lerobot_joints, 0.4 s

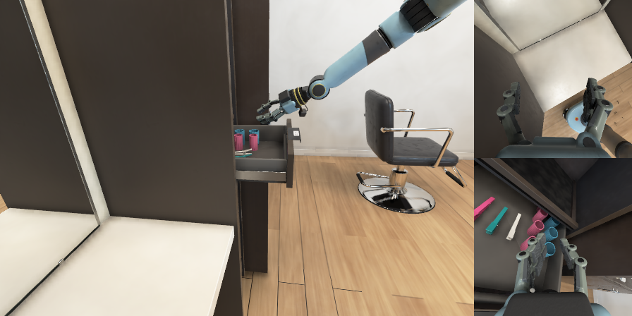R joints -37 77 79 76 12 -38, 426 -705 1006, 87 -18 -46, 18 -75 64, 27. L joints 41 7 85 25 -99 156, 639 224 1119, 43 -30 -85, -51 -86 4, 104. Torso joints 593. Camera 343 207 1244, 18 -89 -41, -98 -17 -5
{"right_j1.pos": -37.1, "right_j2.pos": 76.5, "right_j3.pos": 78.9, "right_j4.pos": 75.9, "right_j5.pos": 11.8, "right_j6.pos": -37.9, "right_grip.pos": 26, "left_j1.pos": 40.7, "left_j2.pos": 7.3, "left_j3.pos": 85.0, "left_j4.pos": 24.6, "left_j5.pos": -98.6, "left_j6.pos": 156.1, "left_grip.pos": 100, "t1.pos": 593.4}

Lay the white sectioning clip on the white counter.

{"right_j1.pos": -17.3, "right_j2.pos": 68.6, "right_j3.pos": 77.4, "right_j4.pos": 70.0, "right_j5.pos": -20.1, "right_j6.pos": -35.0, "right_grip.pos": 21, "left_j1.pos": 40.7, "left_j2.pos": 7.3, "left_j3.pos": 84.9, "left_j4.pos": 24.7, "left_j5.pos": -98.6, "left_j6.pos": 156.1, "left_grip.pos": 100, "t1.pos": 593.4}
